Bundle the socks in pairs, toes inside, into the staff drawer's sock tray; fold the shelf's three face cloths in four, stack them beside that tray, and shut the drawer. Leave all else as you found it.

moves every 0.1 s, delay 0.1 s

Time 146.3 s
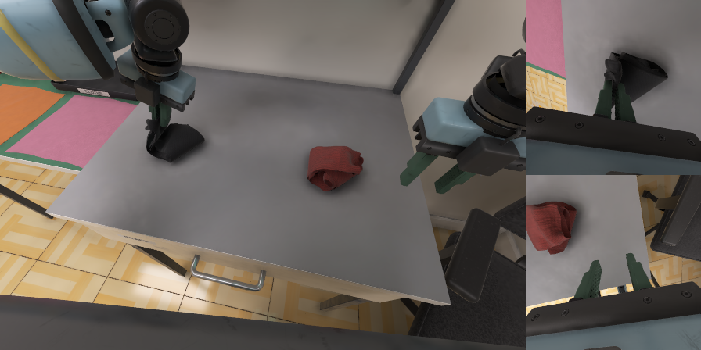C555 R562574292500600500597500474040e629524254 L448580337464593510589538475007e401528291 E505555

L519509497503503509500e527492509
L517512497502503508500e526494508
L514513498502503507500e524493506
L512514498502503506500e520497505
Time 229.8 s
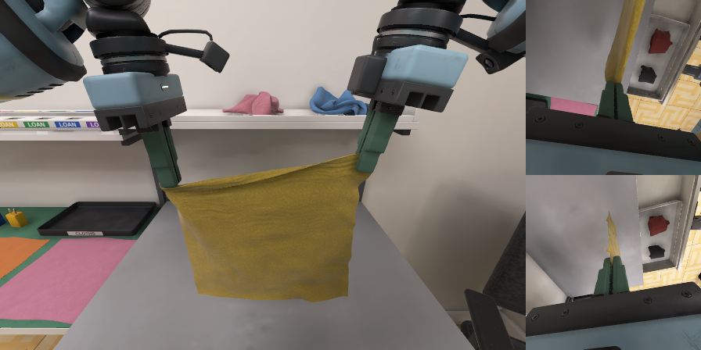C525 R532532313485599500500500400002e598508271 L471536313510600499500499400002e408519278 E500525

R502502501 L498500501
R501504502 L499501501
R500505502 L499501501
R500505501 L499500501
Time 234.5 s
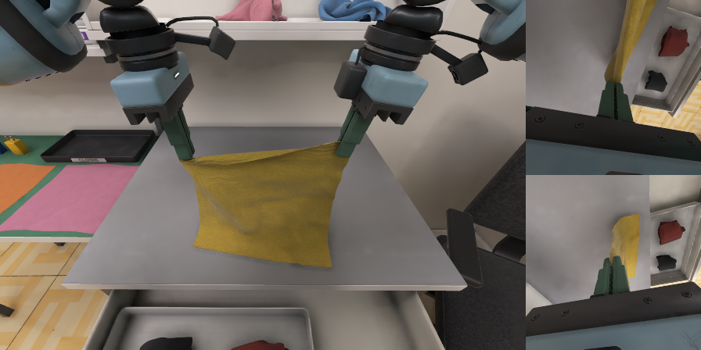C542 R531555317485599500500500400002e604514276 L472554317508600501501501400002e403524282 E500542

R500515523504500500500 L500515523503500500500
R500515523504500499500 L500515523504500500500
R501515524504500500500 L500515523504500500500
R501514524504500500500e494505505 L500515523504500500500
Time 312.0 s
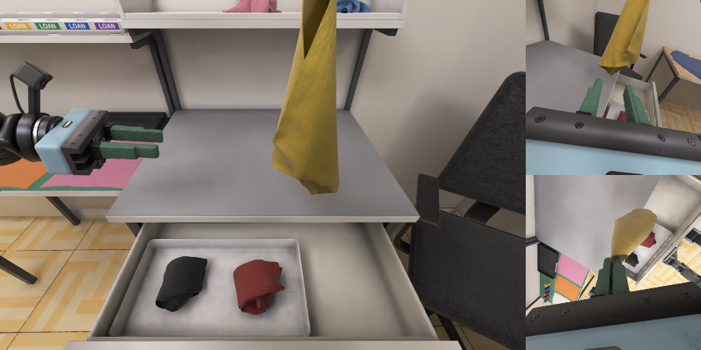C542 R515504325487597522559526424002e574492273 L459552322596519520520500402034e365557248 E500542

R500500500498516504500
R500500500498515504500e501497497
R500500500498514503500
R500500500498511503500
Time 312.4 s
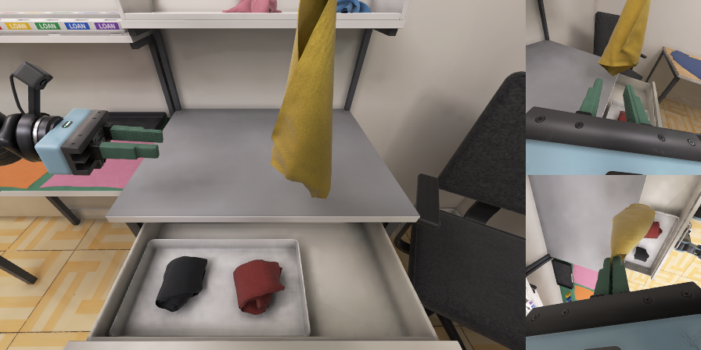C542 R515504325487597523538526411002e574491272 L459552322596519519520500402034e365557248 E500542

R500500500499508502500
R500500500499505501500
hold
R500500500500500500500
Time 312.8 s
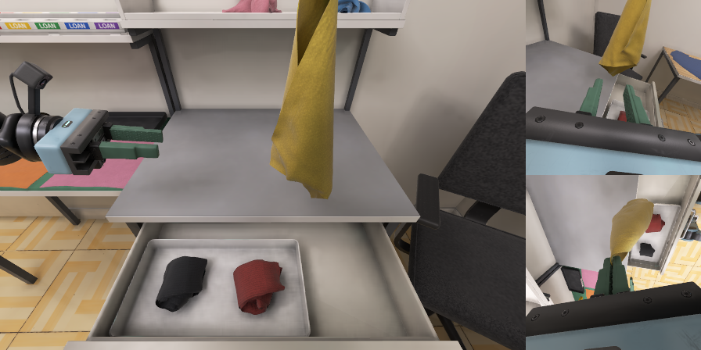C542 R515504325487597522525525407002e574491272 L459552322596519519520500402034e365557248 E500542

hold
hold
hold
hold
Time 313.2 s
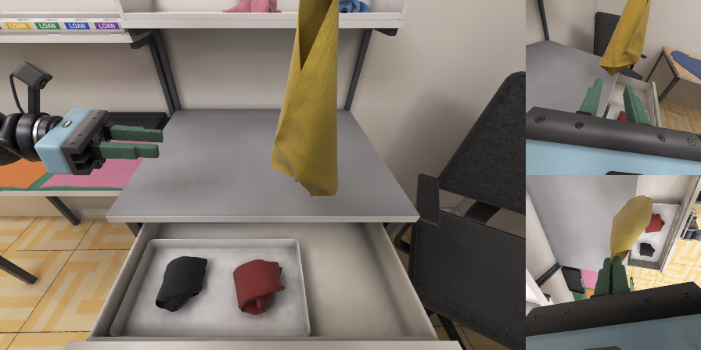C542 R515504325487597522525525407002e574491272 L459552322596519519520500402034e365557248 E500542

hold
hold
hold
hold
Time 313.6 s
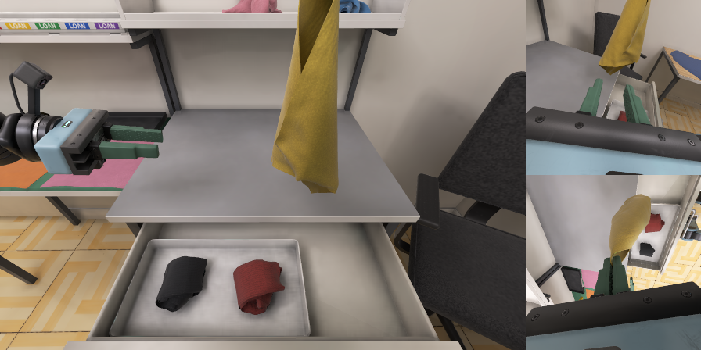C542 R515504325487597522525525407002e574491272 L459552322596519519520500402034e365557248 E500542

hold
hold
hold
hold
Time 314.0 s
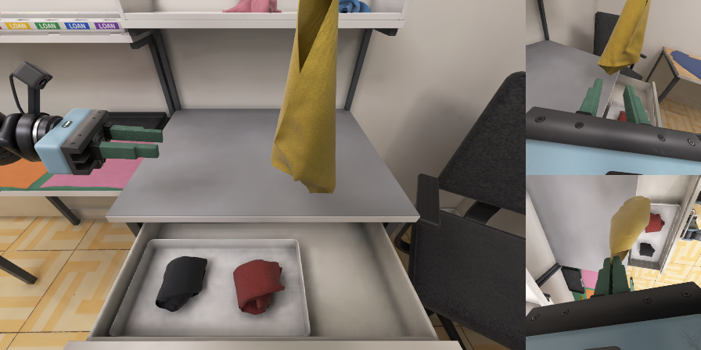C542 R515504325487597522525525407002e574491272 L459552322596519519520500402034e365557248 E500542

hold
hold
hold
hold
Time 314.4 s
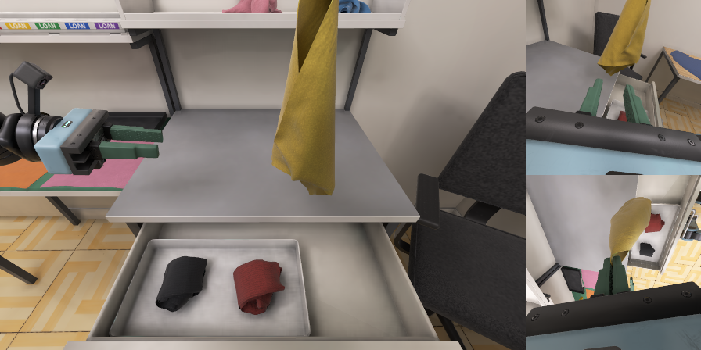C542 R515504325487597522525525407002e574491272 L459552322596519519520500402034e365557248 E500542

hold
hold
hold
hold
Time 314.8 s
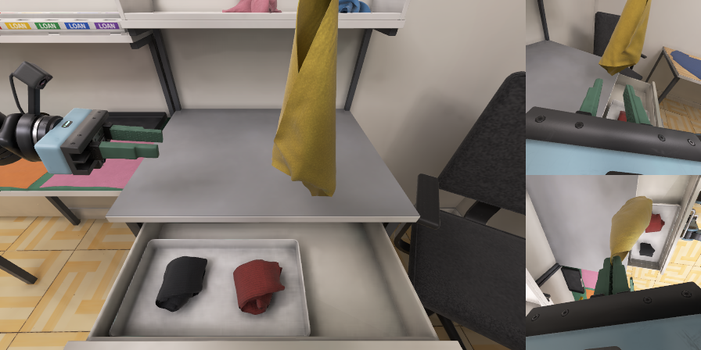C542 R515504325487597522525525407002e574491272 L459552322596519519520500402034e365557248 E500542

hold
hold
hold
R499500501501498498500
R499500503503496495500
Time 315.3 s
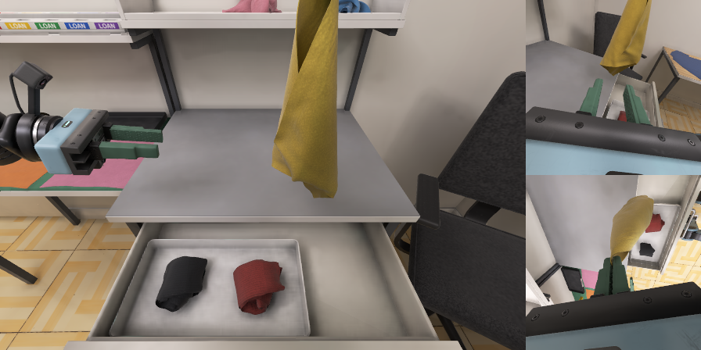C542 R515504325487597522526525407002e574491272 L459552322596519519520500402034e365557248 E500542

R498500504505494493500
R498500505506492492500
R498500505507490490500
R498499506508489488500
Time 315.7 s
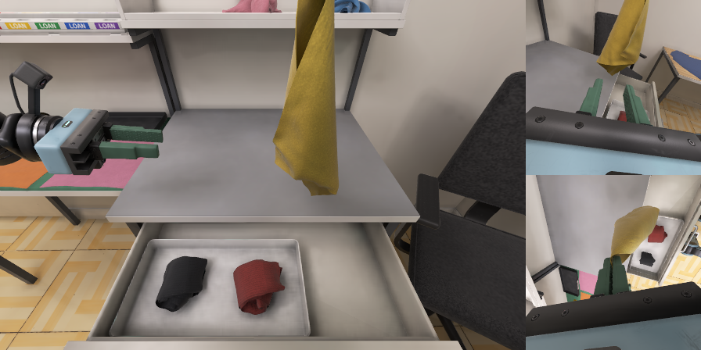C542 R514504327495596529538528412002e572490271 L459552322596519519520500402034e365557248 E500542

R498499507508489488500
R497499507508489489500
R497499507508489489500
R498499506508489488500
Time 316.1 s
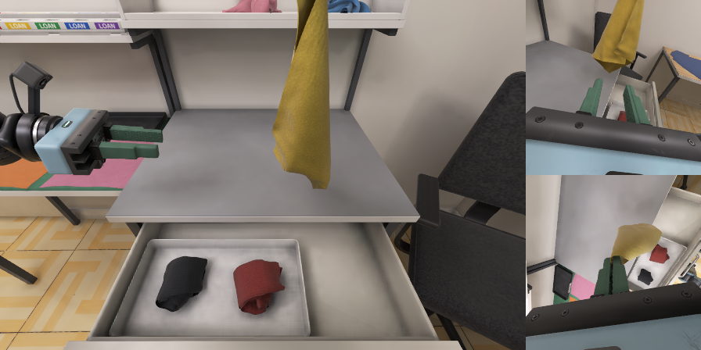C542 R513504330505592540557530424002e568489270 L459552322596519519520500402034e365557248 E500542

R497499506507489488500
R497499507507489489500
R496499507508489489500
R497498507508489488500e499502502
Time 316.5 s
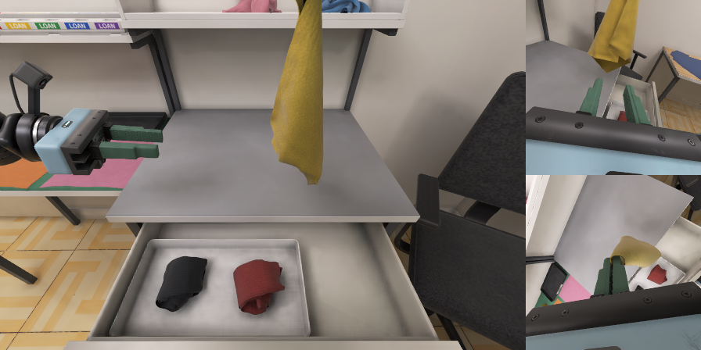C542 R512504333513585551573527438002e567488270 L459552322596519519520500402034e365557248 E500542

R497498506508489488500e500505505
R496499507508489489500e501507507
R496499507508489489500e501507507
R496498507507489488500e500508507
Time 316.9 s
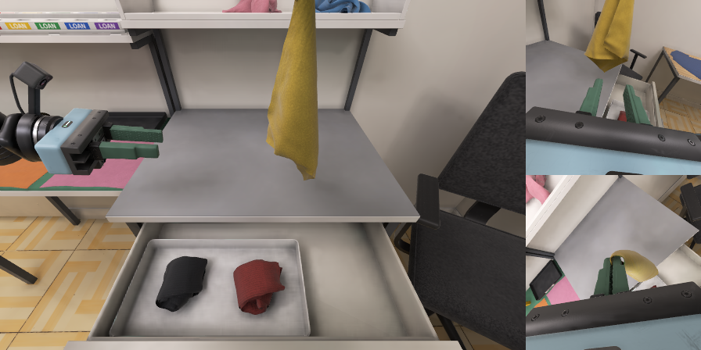C542 R510503336517575563587519454002e567490271 L459552322596519519520500402034e365557248 E500542

R496498507508489488500
R496499507508489489500e503504504
R497498506507490490500e504507506
R497499505506491491500
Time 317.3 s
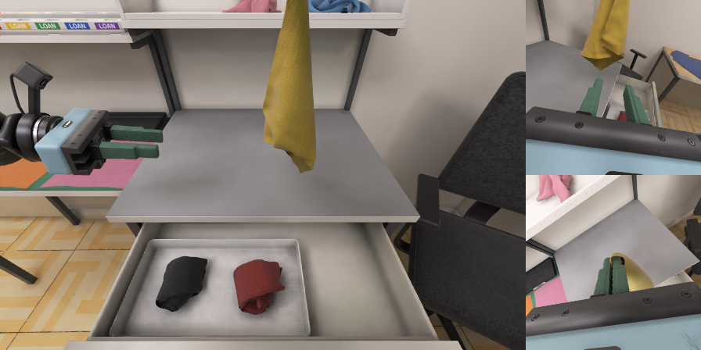C542 R508502339517565574595508470002e568492274 L459552322596519519520500402034e365557248 E500542

R497499504505493492500
R498499503504495494500
hold
hold
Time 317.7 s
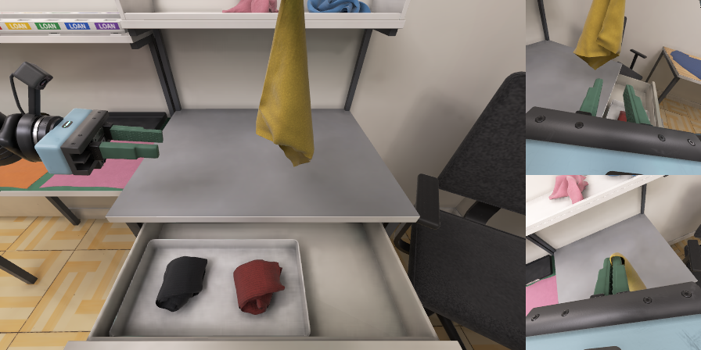C542 R507502340516558580598500480002e569494275 L459552322596519520520500402034e365557248 E500542

hold
R499500500
hold
hold
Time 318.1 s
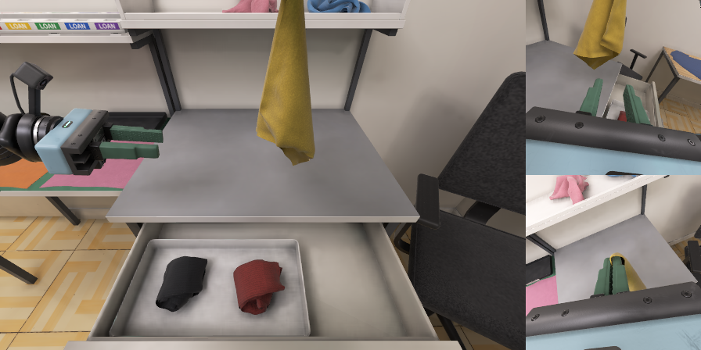C542 R507502340516558580598500480002e569494275 L459552322596519519520500402034e365557248 E500542

hold
hold
hold
hold
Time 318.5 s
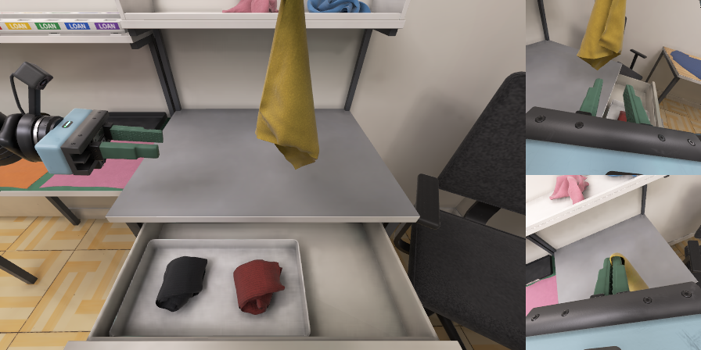C542 R507502340516558580598500480002e569494275 L459552322596519519520500402034e365557248 E500542

hold
hold
hold
hold
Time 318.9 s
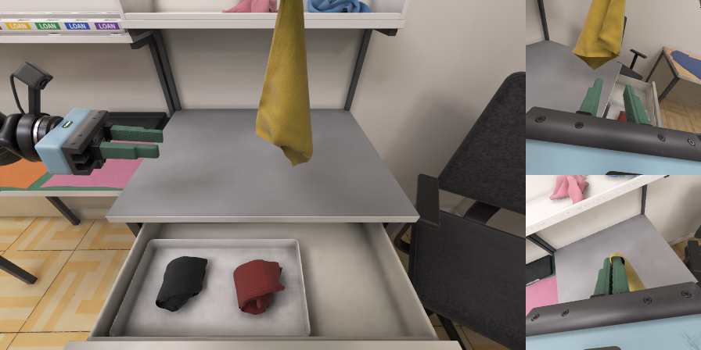C542 R507502340516558580598500480002e569494275 L459552322596519519520500402034e365557248 E500542

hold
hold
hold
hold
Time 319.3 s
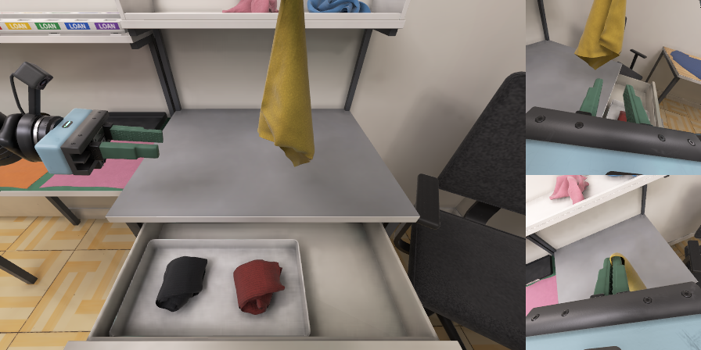C542 R507502340516558580598500480002e569494275 L459552322596519519520500402034e365557248 E500542

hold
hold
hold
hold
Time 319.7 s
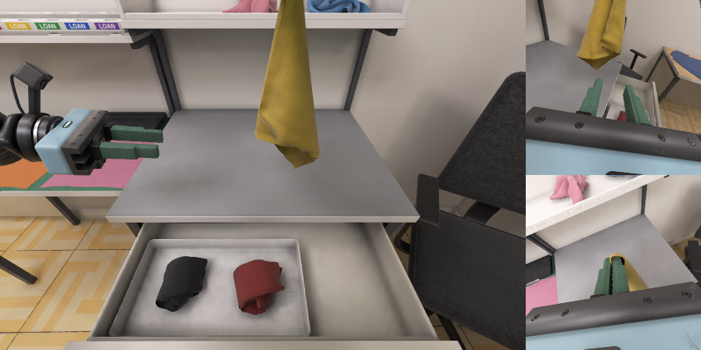C542 R507502340516558580598500480002e569494275 L459552322596519519520500402034e365557248 E500542

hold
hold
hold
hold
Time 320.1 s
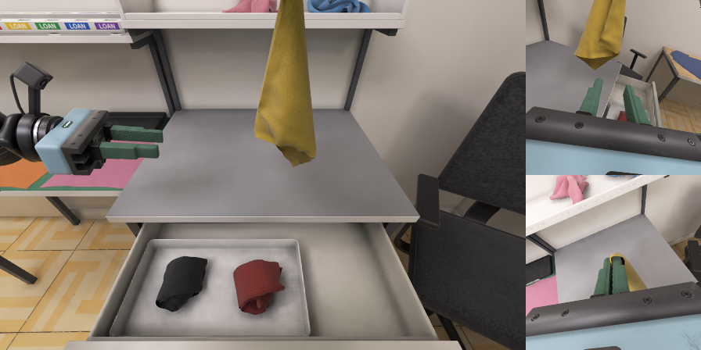C542 R507502340516558580598500480002e569494275 L459552322596519519520500402034e365557248 E500542

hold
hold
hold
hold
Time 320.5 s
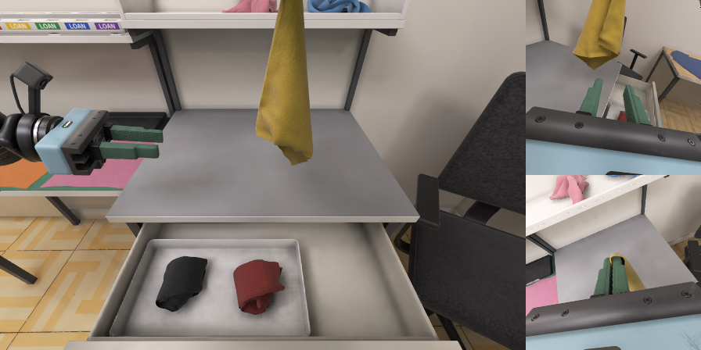C542 R507502340516558580598500480002e569494275 L459552322596519519520500402034e365557248 E500542

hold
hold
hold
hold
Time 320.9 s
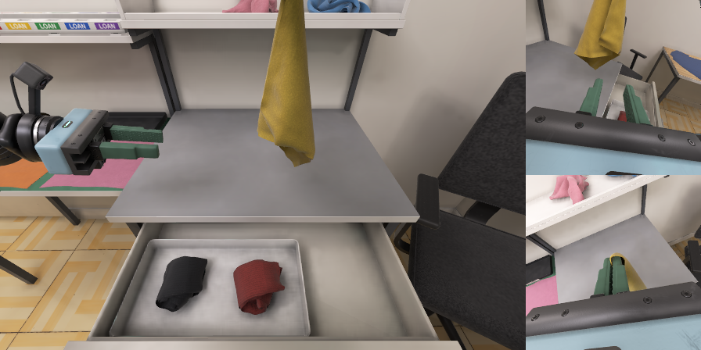C542 R507502340516558580598500480002e569494275 L459552322596519519520500402034e365557248 E500542

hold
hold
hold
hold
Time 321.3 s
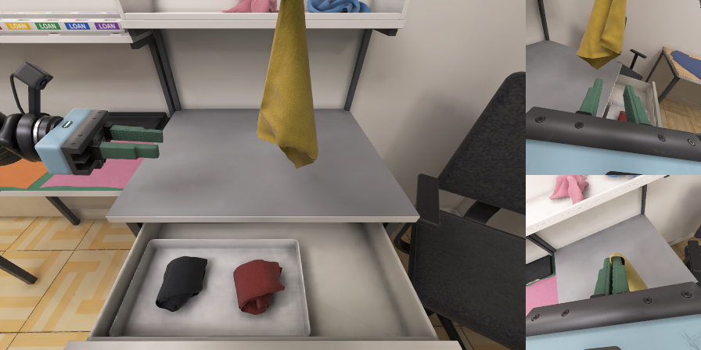C542 R507502340516558580598500480002e569494275 L459552322596519519520500402034e365557248 E500542

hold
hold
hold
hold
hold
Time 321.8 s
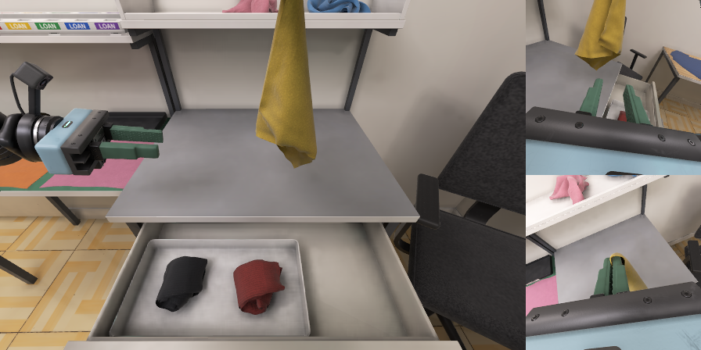C542 R507502340516558580598500480002e569494275 L459552322596519519520500402034e365557248 E500542

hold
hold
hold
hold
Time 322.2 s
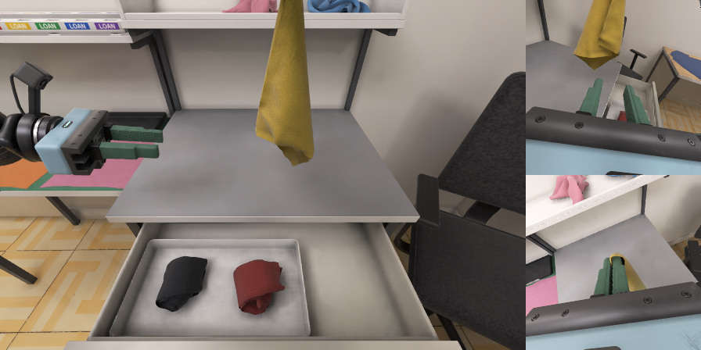C542 R507502340516558580598500480002e569494275 L459552322596519519520500402034e365557248 E500542

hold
R500500500500499499500
R500500500500496499500
R500500500500493500500e510508505
R499500501500490501500e514513508
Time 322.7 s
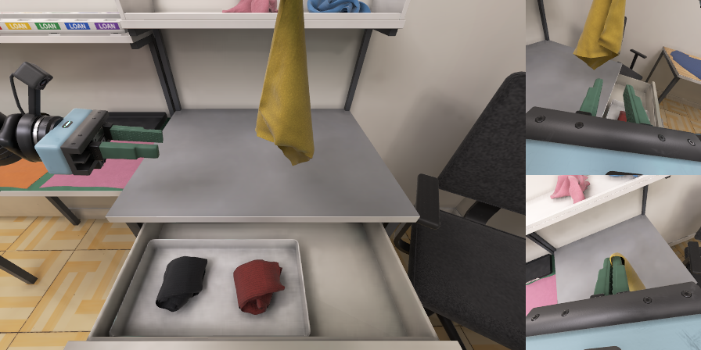C542 R507502340515557580598499482002e570494275 L459552322596519520520500402034e365557248 E500542

R498501502500487500500
R498500501501484500500e519515508
R498499500500482500500e520520510
R498500501500481500500
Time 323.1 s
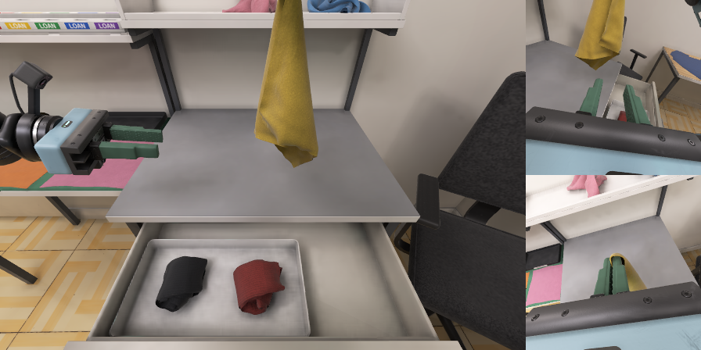C542 R506502340499557582600500501002e576499278 L459552322596519520520500402034e365557248 E500542

R498500501500482500500
R497501500500482500500
R497500499500482500500
R497500499500482500500
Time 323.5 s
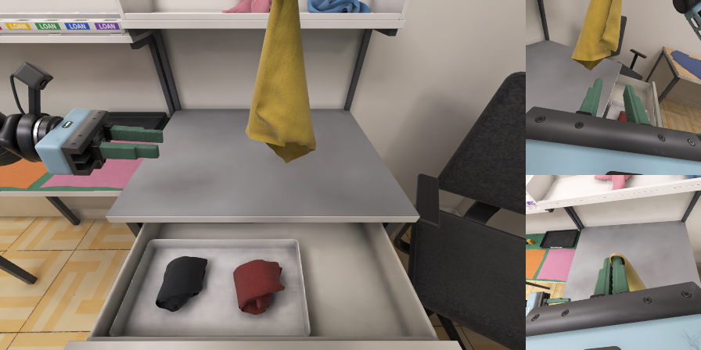C542 R505502341477557579596500528002e584506281 L459552322596519520520500402034e365557248 E500542

R498500500500482500500
R498500500500482500500
R497500500500481500500
R497500500500481500500
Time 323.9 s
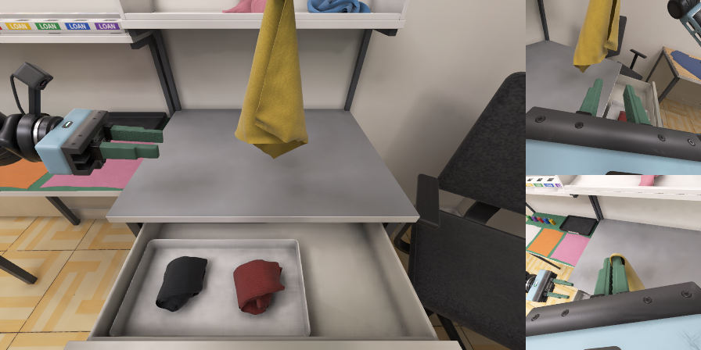C542 R504502340457557570585500552002e590512282 L459552322596519520520500402034e365557248 E500542

R497500500500482501500e506510502
R497501500500482501500
R498501501500482500500
R498500501500483500500
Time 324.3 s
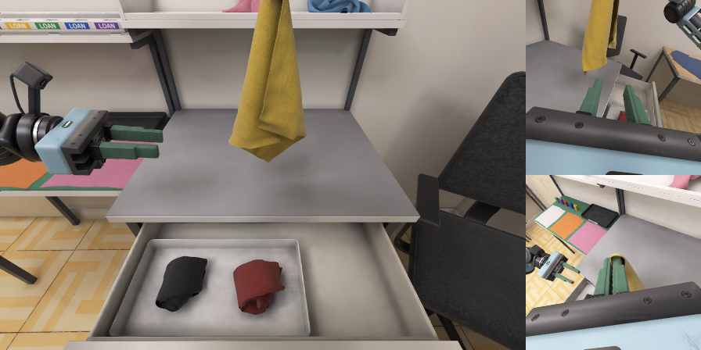C542 R503502340440557555568500574002e592517283 L459552322596519520520500402034e365557248 E500542

R498500500500485500500
R498500500500488500500
R499500500501491500500
hold
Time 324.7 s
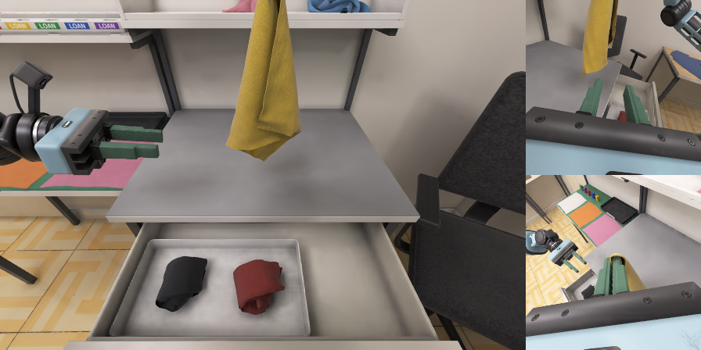C542 R502501340429557541550500587002e590520285 L459552322596519520520500402034e365557248 E500542

R500500500500499500500
hold
hold
hold
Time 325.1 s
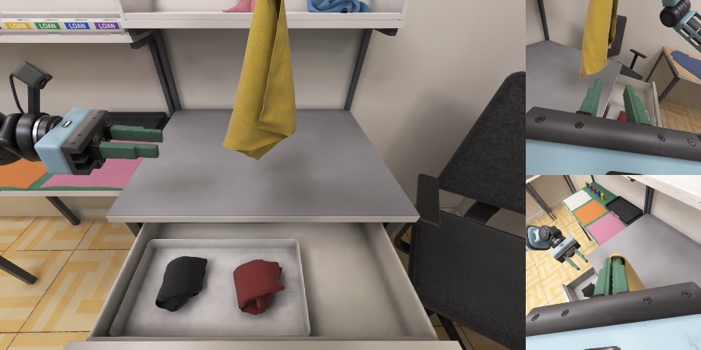C542 R502502340427557538546500589002e590521285 L459552322596519520520500402034e365557248 E500542

hold
hold
hold
hold
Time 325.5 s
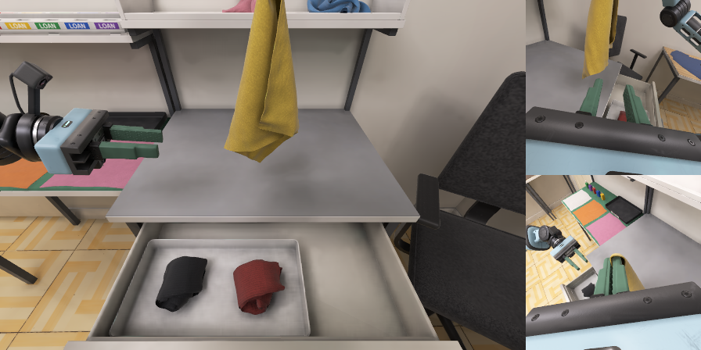C542 R502502340427557538546500589002e590521285 L459552322596519520520500402034e365557248 E500542

hold
hold
hold
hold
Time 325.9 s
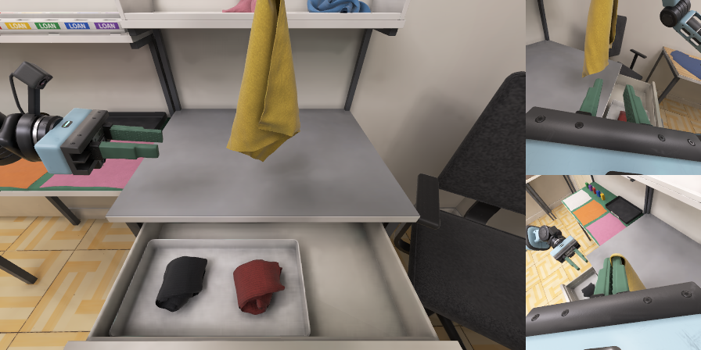C542 R502502340427557538546500589002e590521285 L459552322596519519520500402034e365557248 E500542

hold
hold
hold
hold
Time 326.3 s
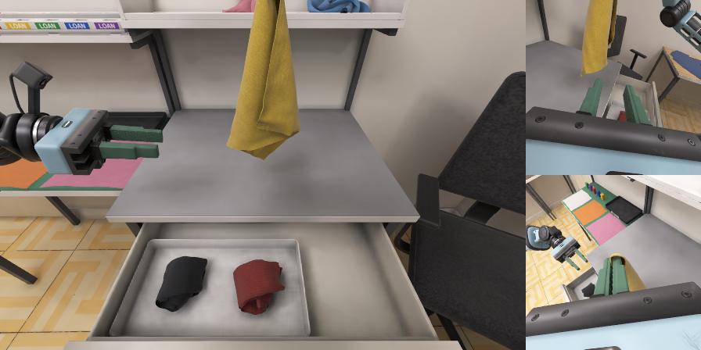C542 R502502340427557538546500589002e590521285 L459552322596519519520500402034e365557248 E500542

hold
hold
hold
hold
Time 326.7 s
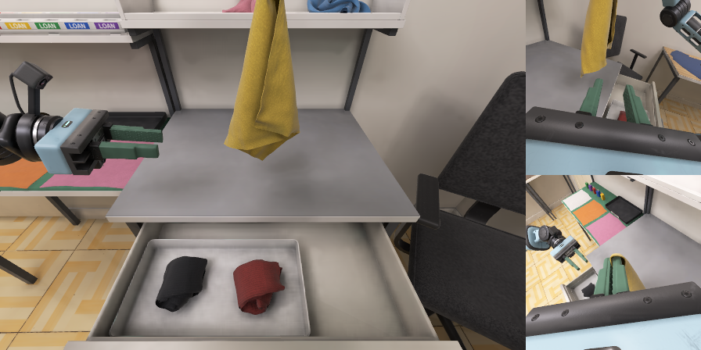C542 R502502340427557538546500589002e590521285 L459552322596519519520500402034e365557248 E500542

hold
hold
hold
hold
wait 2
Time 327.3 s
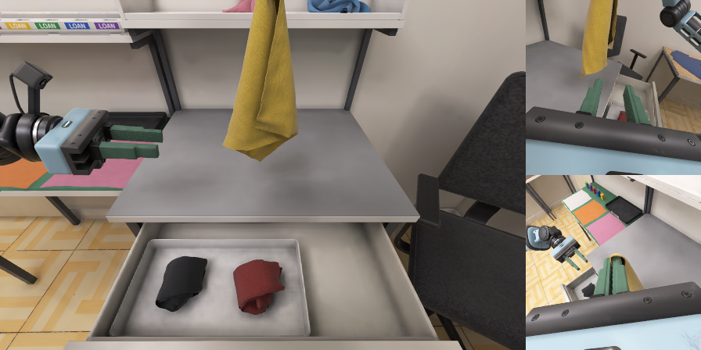C542 R502502340427557538546500589002e590521285 L459552322596519519520500402034e365557248 E500542

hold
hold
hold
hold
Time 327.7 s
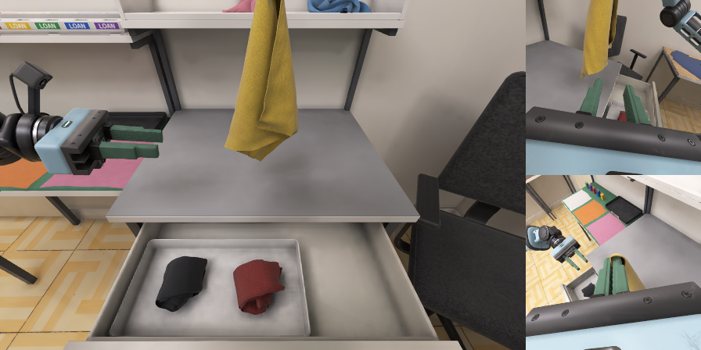C542 R502502340427557538546500589002e590521285 L459552322596519519520500402034e365557248 E500542

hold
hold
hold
L507498501500499500500
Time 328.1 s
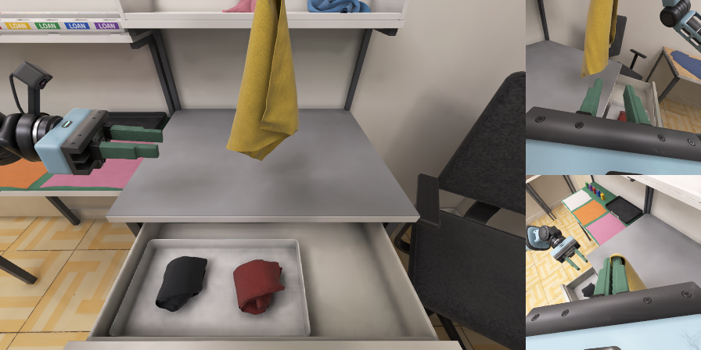C542 R502502340427557538546500589002e590521285 L459552322596519519520500402034e365557248 E500542

L515496502500498499500
L523494502501498498500
L528493502501497498500
L533491503500496497500e509496516
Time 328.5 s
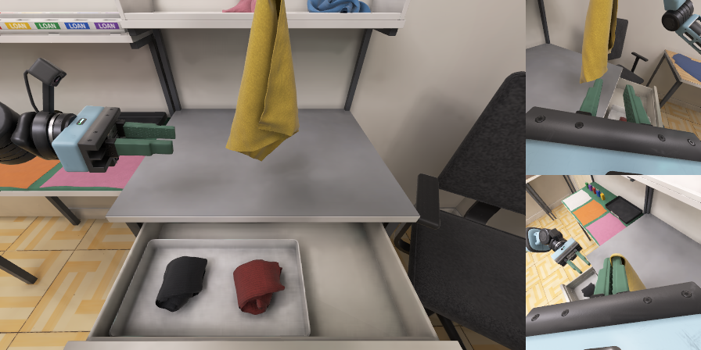C542 R502502340427557538546500589002e590521285 L467550323596517522522500403034e367557251 E500542

L536490504501496497500e510492518
L534491504501496497500
L530492503500496497500
L524494502500497498500
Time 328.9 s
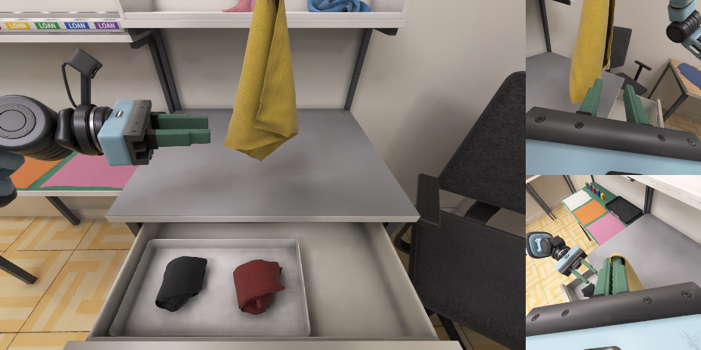C542 R502501340427557538546500589002e590521285 L481546325595513528528500404034e371554258 E500542

L518495501501498498500
L509498501
L502499501
hold
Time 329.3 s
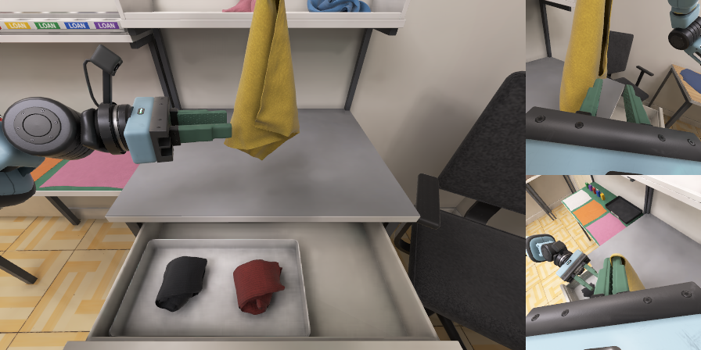C542 R502501340427557538546500589002e590521285 L488544325595510530530500405034e375552263 E500542

L500500500
hold
hold
hold
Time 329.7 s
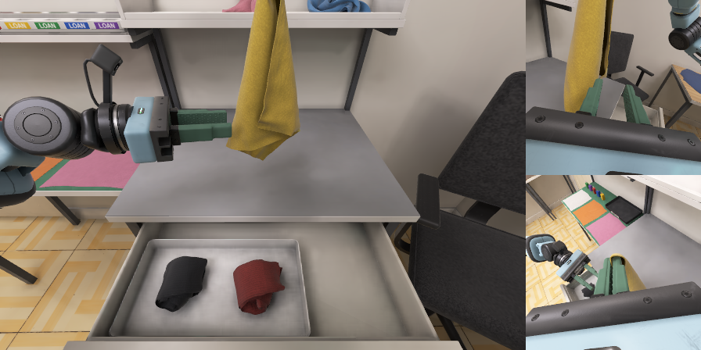C542 R502501340427557538546500589002e590521285 L488544325595510530530500405034e375552263 E500542

hold
hold
hold
hold
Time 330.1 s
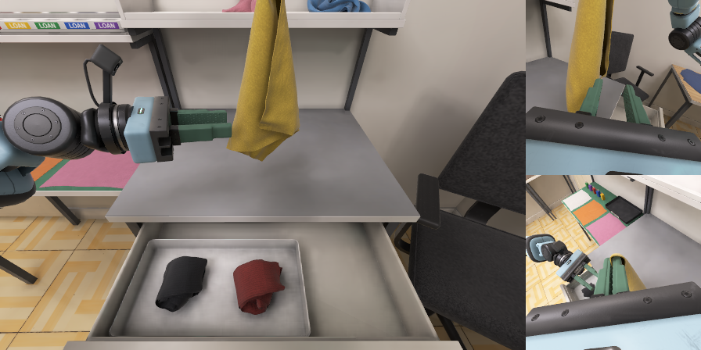C542 R502501340427557538546500589002e590521285 L488544325595510530530500405034e375552263 E500542

hold
hold
hold
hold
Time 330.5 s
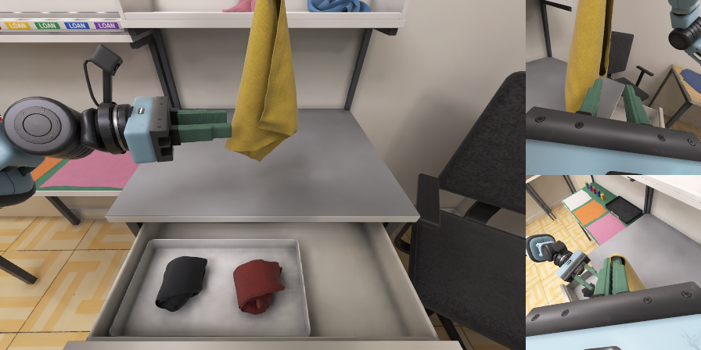C542 R502501340427557538546500589002e590521285 L488544325595510530530500405034e375552263 E500542

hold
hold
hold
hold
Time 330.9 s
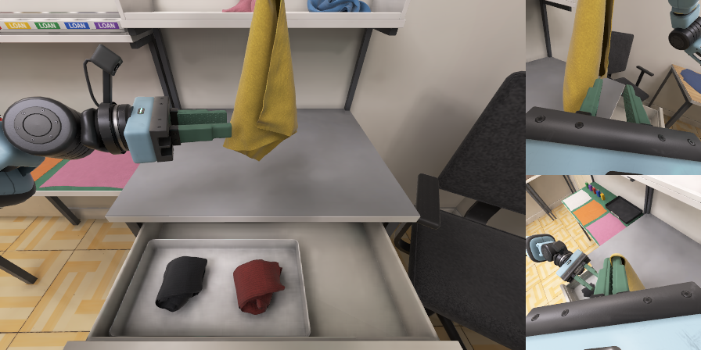C542 R502501340427557538546500589002e590521285 L488544325595510530530500405034e375552263 E500542

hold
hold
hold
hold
